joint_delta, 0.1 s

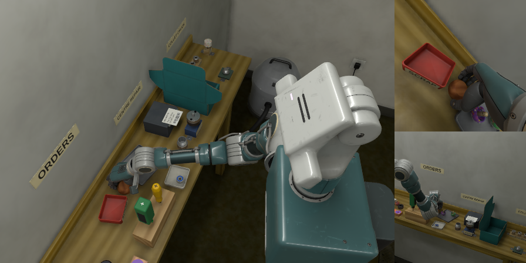R joints 14 25 -17 77 18 -49 14, 572 -246 22, -1 -1 -100, 100 -1 -1, 58, tips 15 11 124, 21 84 126, 3 85 126, -12 78 122, -28 80 109. Torso joints 915. Base. Camera 221 311 1185, 8 -59 -81, -99 -12 0

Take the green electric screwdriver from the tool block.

R495515511559503452514515t500492500i500507500m500506500r500513500l500512499 B500500500
